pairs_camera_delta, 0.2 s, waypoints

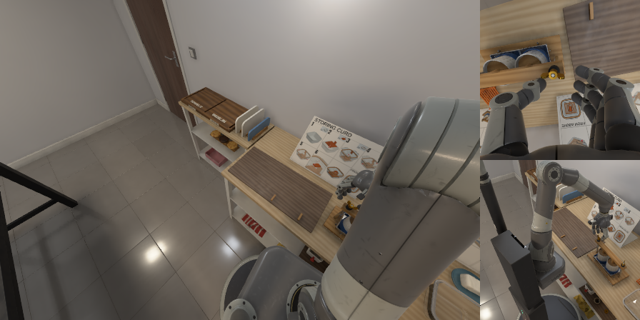R 480 167 678, 1 62 79, -54 -66 52, 52, tips 0 -39 176, 30 36 178, 0 37 179, -30 36 178. Base. Camera 836, 0 -61 -79

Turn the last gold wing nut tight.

position x=-7 y=-1 z=+0 rotation rx=+0.2 ry=+0.1 rz=-0.1 thumb thumb_x=+0 thumb_y=+0 thumb_z=+0 index index_x=+0 index_y=+0 index_z=+0 ring ring_x=+0 ring_y=+0 ring_z=+0 | base forward=+0 left=+0 turn_left=+0.0
